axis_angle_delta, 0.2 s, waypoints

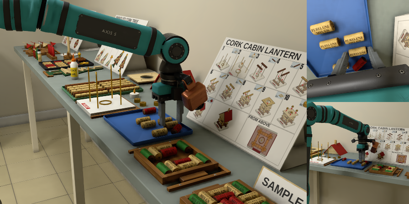R 637 -168 31, 0 0 -100, 100 -6 0, 50. Camera 49 -1037 431, 49 81 -31, 86 -52 0

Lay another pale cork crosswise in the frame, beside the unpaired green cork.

position: 0.0 0.0 0.0; gripper: 4.2
